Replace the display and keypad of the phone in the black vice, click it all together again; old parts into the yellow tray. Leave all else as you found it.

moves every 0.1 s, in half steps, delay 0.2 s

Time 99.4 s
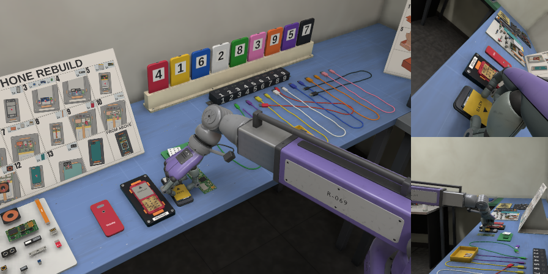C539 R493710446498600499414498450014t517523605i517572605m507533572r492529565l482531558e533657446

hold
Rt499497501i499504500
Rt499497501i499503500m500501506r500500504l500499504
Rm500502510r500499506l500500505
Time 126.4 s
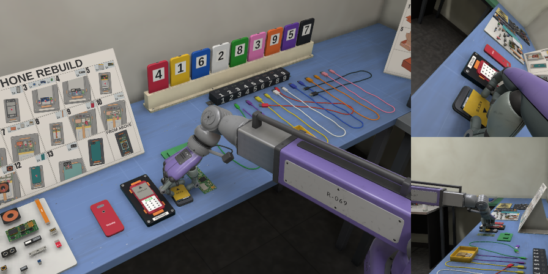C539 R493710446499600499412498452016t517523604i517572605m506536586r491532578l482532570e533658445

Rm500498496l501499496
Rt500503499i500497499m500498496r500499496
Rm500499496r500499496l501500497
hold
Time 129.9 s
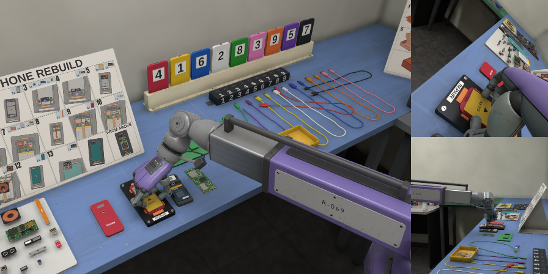C539 R475708434499600499419498442016t517522605i517573605m506534580r492530572l482531564e516656439

hold
Ri500501500m500501503r500501502l500500502
Ri500499500m500502505r500501503l500500504
Rm500502505r500501503l500501506
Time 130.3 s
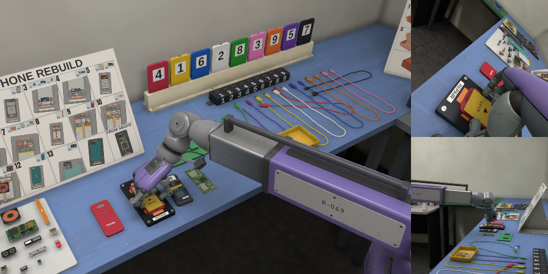C539 R475708434499600499419498442022t516519606i516578605m506534580r492530572l482531564e516656438

Rm500501504r500501503l500501504
Rr500501503
Rl500501502
Rm500501501
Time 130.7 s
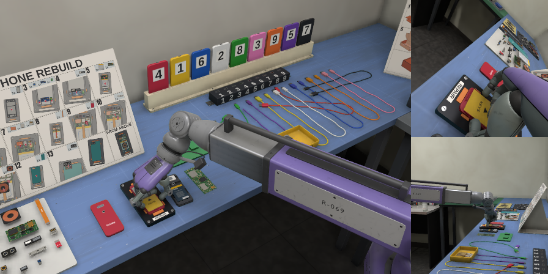C539 R475708434499600499419498442022t516519606i516577605m506536586r492532578l482532569e516656438

R501490501
R501482501
R506482503
R512488508502502496500
R519494512
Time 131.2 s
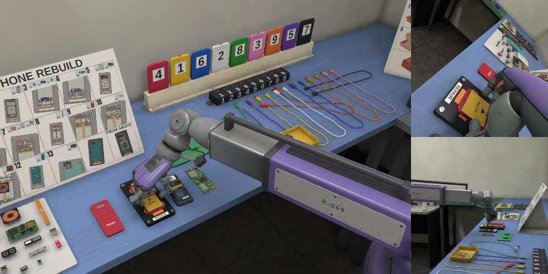C539 R475706435499600499419498442023t516519606i516577605m506536587r492532578l482532570e516654439

R522496512503504497500
R519500512503504497500
R515504511503502494500
R510510508
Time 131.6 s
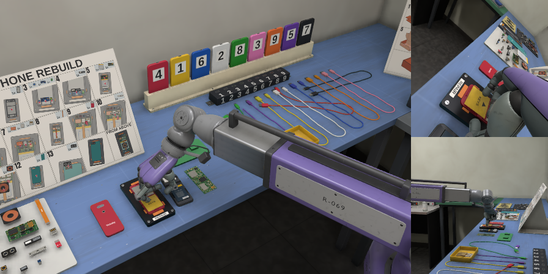C539 R479705437501600501417502444023t516519606i516577605m506536587r492532578l482532570e519653439

R504512502
R501516499
R501520499
R503526500
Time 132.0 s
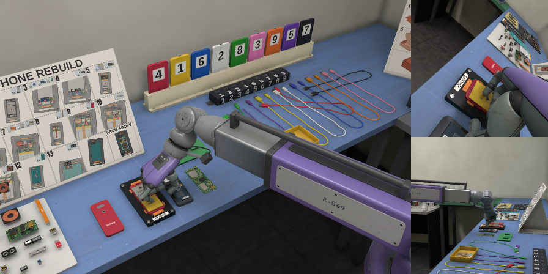C539 R480708438503600502417503444022t516519606i517576604m506536587r492532578l482532570e519654440

R503530500501500499500i499501503
hold
Ri499503506
R506512500i499503507
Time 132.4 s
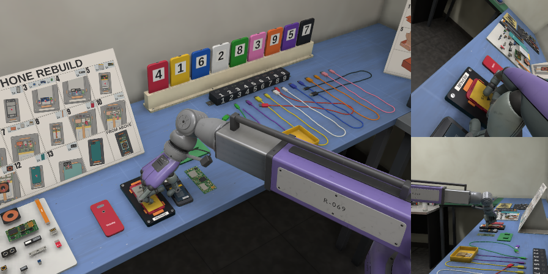C539 R480709438501600500417501444021t516519606i517575600m506536587r492532578l482532570e519656440

R506500500i498504508
R504490502i498504508
R503482500
R500486500i499503503
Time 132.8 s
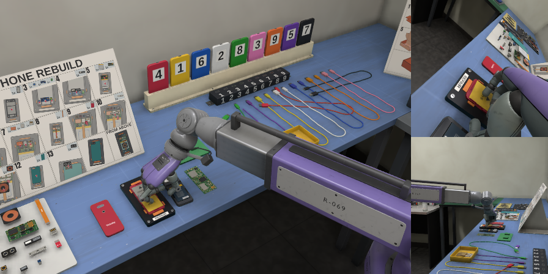C539 R481707438502600501417502444022t516519606i516576607m506537587r492532578l482532570e520654440

Ri500500499
Ri501498496
hold
R503496500
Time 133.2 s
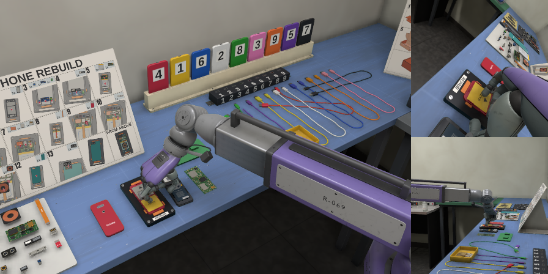C539 R480706438503600502417504444023t516519606i516578608m506537587r492532578l482532570e519653440

R506490503
R508482509
R521478526499500501500
R539478546497500503500
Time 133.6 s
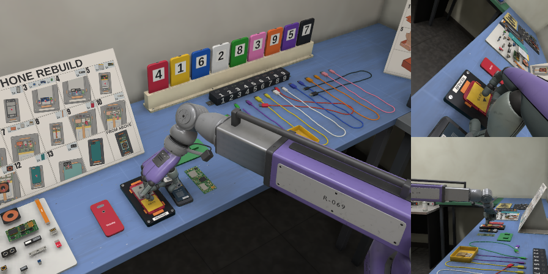C539 R481704439503600502417504444023t516519606i516577606m506537587r492532578l482532570e520651440

R558486566498500504500
R567494580498500504500
R566500581496500504500
R562506576497500503500
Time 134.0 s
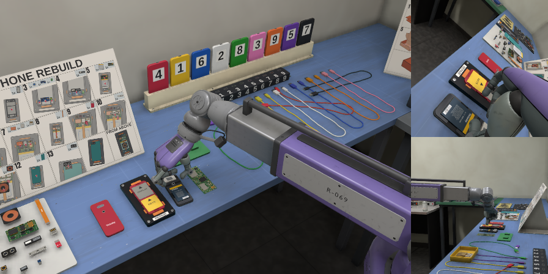C539 R492701451500600501417500444023t516519606i516577606m506537587r492532578l482532570e530649451

R550516560499500501500
R538526544499500501500
R522528524
R511524509
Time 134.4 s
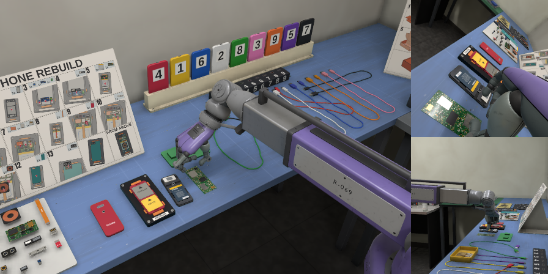C539 R502704464498600498417497444023t516519606i516577606m506537587r492532578l482532570e539653464

R504512502
hold
hold
R500506500
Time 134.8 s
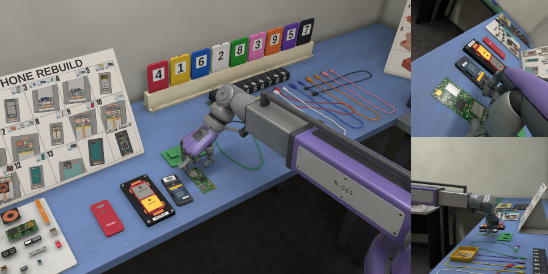C539 R504707466498600498417497444023t516519606i516577606m506537587r492532578l482532570e540656465

R500516500
R500520500
R499518499
R500514500
R500512500
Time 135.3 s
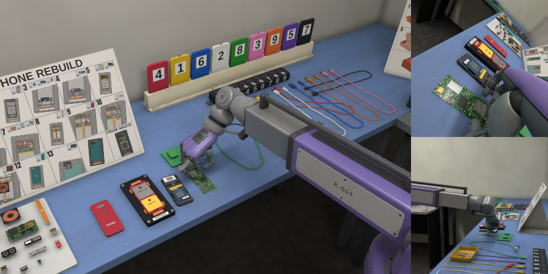C539 R503711466498600498417497444023t516519606i516577606m506537587r492532578l482532570e540659465

hold
Rt501501500i500498500
Rt501504499i500495500
Ri500495500
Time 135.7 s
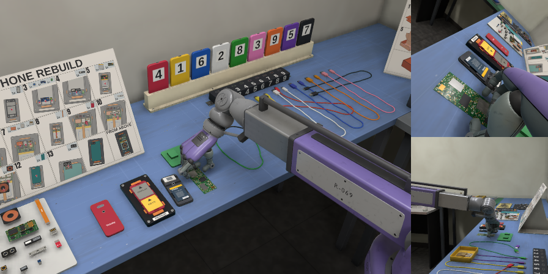C539 R503712466498600499417498444022t516520605i516577606m506537587r492532578l482532570e540659465

Rt501504499i501494500
Rt501504499
Rt501504500
Rt500502500i500498499
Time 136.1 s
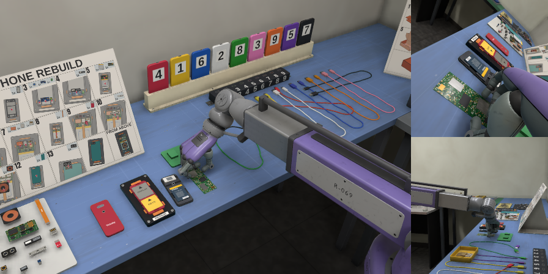C539 R503712466498600498417497444017t516522604i517572606m506537587r492532578l482532570e540660465

Rt501504499i501495498m500498497r500499496l501499498
Rt501506498i501492497m500498496l502499496
Rm500498496r500499496
Rm500498496r500499496l502500496
Rt501507499m500498496r500499496l501499496
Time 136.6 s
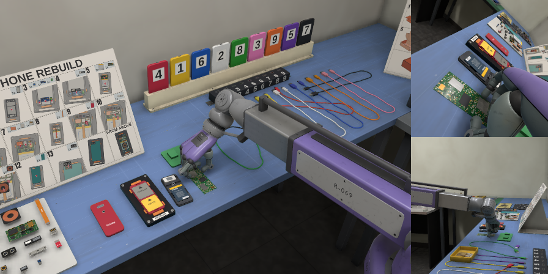C539 R503712466498600498417497444016t517523604i517573605m506535583r492531575l483531567e540660465

Rm500499496r500499496l501499496
Rm500499496r500499496l501499496
R501500499m500499496r500499496l501500497
R501492499m500499496r500499496l501500497
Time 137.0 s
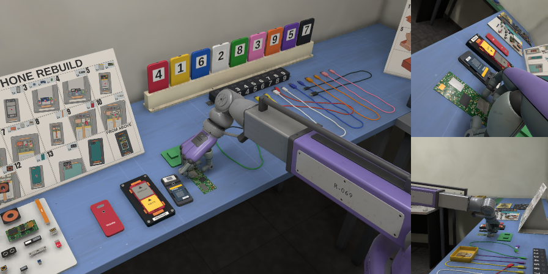C539 R503712466498600498417497444015t516523604i517573605m506533578r492530571l484530561e540660465

R501482499t501507498m500499496r500499496l500500498
R499470499
R486458491m500500497r500500496l500501499
R471452480
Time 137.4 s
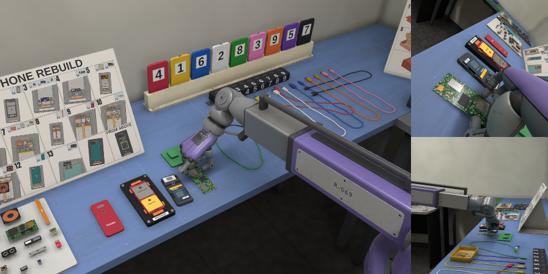C539 R503709465498600498417497444014t517523605i517572605m507532574r492528567l483530558e540657465

R449462468
R428476457m500501498r499500498
R416488449
R413494446501500501500
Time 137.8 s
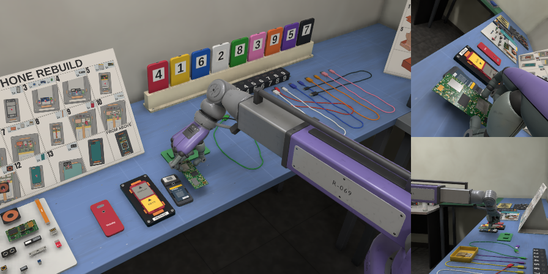C539 R493701460498600498417498444015t517523605i517572605m507532571r492529565l483531557e531651460

R416500447
R423504451
R437508460
R453514470
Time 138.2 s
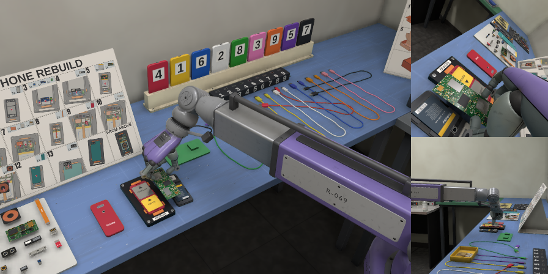C539 R475701449499600499417498444015t517523605i517572605m507533570r492528565l483531557e516650451

R474516483
R488516492
R497510497
hold
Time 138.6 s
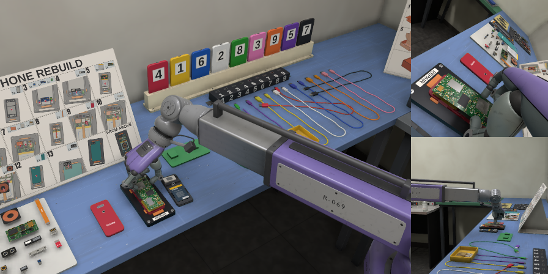C539 R468705445498600499417498444015t517523605i517572605m507533570r492528565l483531557e509653448

hold
hold
Rt499507497
hold
R501502501500498500500
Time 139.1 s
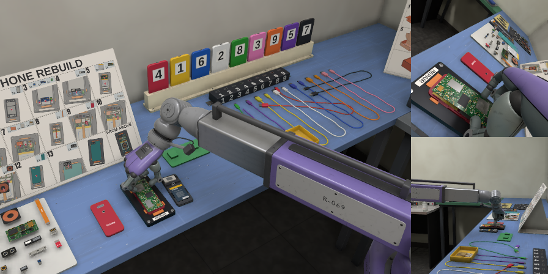C539 R468705445498600499417498444015t517523605i517572605m507533570r492528565l483531557e509654448

R500506503
R500508503500498500500
R501508501
R503506500
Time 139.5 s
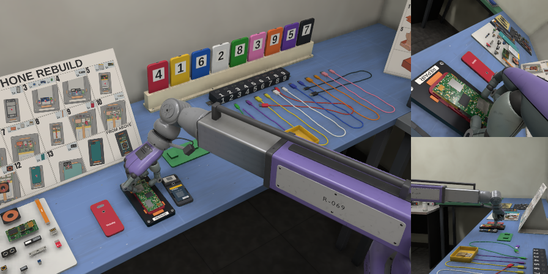C539 R468707445498600499418498443015t517523604i517573606m507533570r492528565l483531557e509655449

R503506500t499505498i501494498
Rt500502499i501498499r500500499l501500500
Rt500499500i500501500r500500501l501500500
Rr499500500l500500501
Rt500498501r500500499l500500501
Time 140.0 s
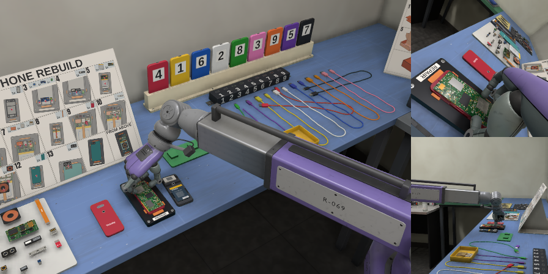C539 R468708445498600499418497443015t517523604i517573605m507533570r492528565l483531557e509656449

Ri500502501r500500499
Rt499497502i499504501
Ri499505500
Rt500498501i499506501
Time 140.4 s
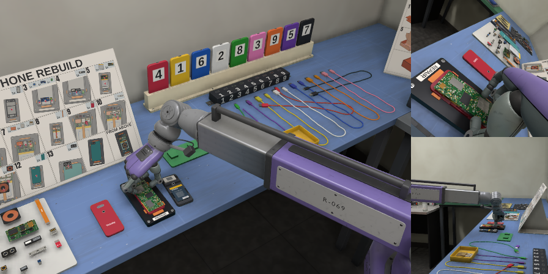C539 R468708445498600499418497443017t517521605i517574605m507533570r492528565l483531557e509656449

hold
Ri500499500m500500504r500500502l500500502
Rm500501510r500501505l500500506
Rm500502511r500501505l500499507
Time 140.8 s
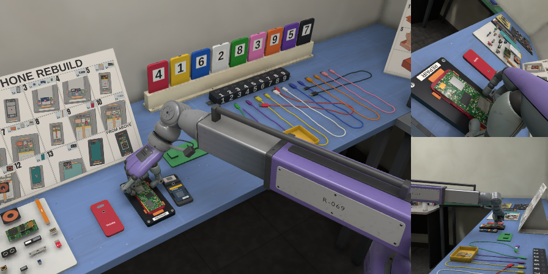C539 R468708445498600499418498443022t516519606i516579606m507533570r492528565l483531557e509656449

Rm500503510r500501504l500501508
Rm500502507r500501503
R500496500r500501503
R500490500m500501503r499501503l500501502
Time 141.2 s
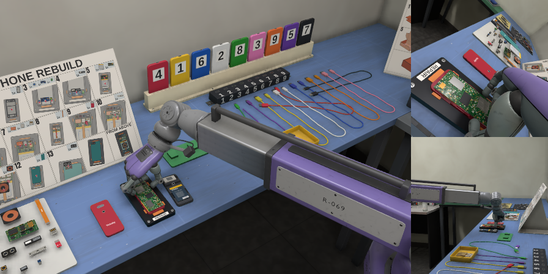C539 R468708445498600499418498443022t517519606i516577605m507535583r492530572l482531565e509656449

R503484500r499501503l500501502
R511482498501500499500r499501503l500501502
R519486497502500496500l500501502
R529492496502502496500r500500502
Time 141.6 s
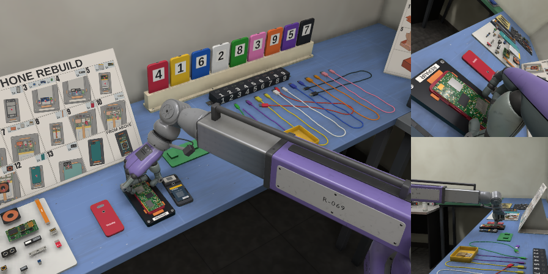C539 R469706445498600499418498443023t517519606i516577605m507536586r491531576l482532568e509654448

R534496496504502496500l501500501
R533500494504502496500l501500501
R524504494502500496500
R514510498502500496500l500500501
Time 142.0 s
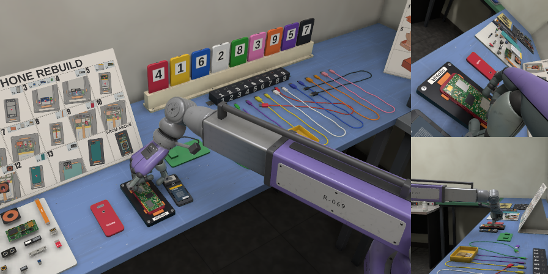C539 R474705444501600501417502444023t517519606i516577605m507536587r491531578l482532569e514652446

R506512500l500500501
R501516499
R501522499
R503528500500500500500i500500501
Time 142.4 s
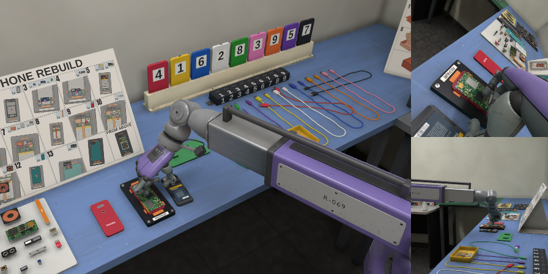C539 R477707444503600502417504444023t517519606i516577605m507536587r491531579l482532570e515654445

R503532500
R503530500i499501504
R504526502i499502506
R506514500i499502507
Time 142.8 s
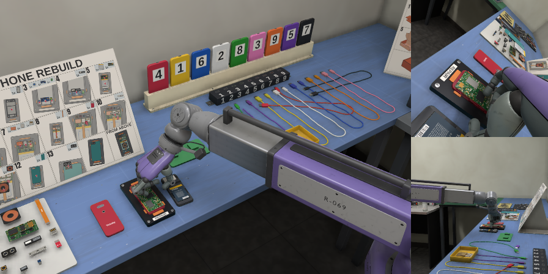C539 R476708444501600501417501445022t517519606i517575600m507536587r491531579l482532570e515656446

R506500500i499503508
R504490502i499503507
R503484500i499502506
R501486499i499502503
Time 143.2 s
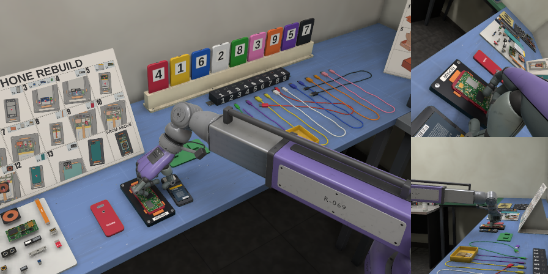C539 R476707444501600501417502444022t517519606i516577605m507536587r491531579l482532570e516654446

Ri500500499
Ri501499496
Ri501498496
R501498501t499498501i500501498
